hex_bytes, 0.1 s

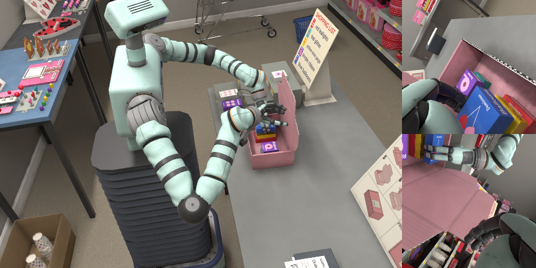R 181 755 973, 93 37 -3, 4 -2 100, 54, tips 12 6 105, 18 72 106, 3 72 106. L 147 962 1192, 21 98 0, -4 0 100, 46, tips 13 -10 105, 18 -68 105, 3 -69 106. Base. Camera 1832, -8 63 77, 99 12 0

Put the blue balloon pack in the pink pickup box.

7AA8407FD7DC7577EC54680080080080080080080080080080E80282B8008008009AC800800800800800800800800800800800800
